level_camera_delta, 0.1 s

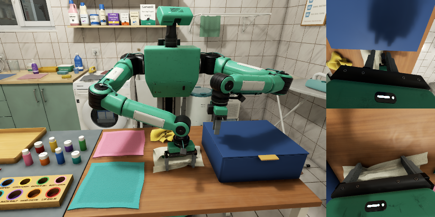R 75 578 698, 0 100 1, -98 0 -18, 110. L 228 408 731, -1 100 2, -8 2 -100, 30. Base. Camera 1391, 0 39 92, 100 0 0

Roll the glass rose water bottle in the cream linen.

R501500492499501499500 L500500500 B500500500
